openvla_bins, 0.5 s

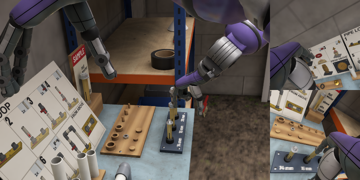R 163 56 944, 7 89 45, -77 -24 60, 50, tips 15 2 124, 16 90 125, 6 43 74, -10 40 66. L -91 -19 378, 7 89 45, 99 -10 3, 96, tips 15 12 123, 21 -106 124, 4 -106 125, -13 -107 122. Base. Camera 597, -7 -89 -45

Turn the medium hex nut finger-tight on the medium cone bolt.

119 129 128 128 128 128 137 128 128 128 128 130 128 128 128 128 128 128 128 128 128 128 128 128 128 255 128 128 128 128 128 128 128 128 128 128 128 128 128 128 128
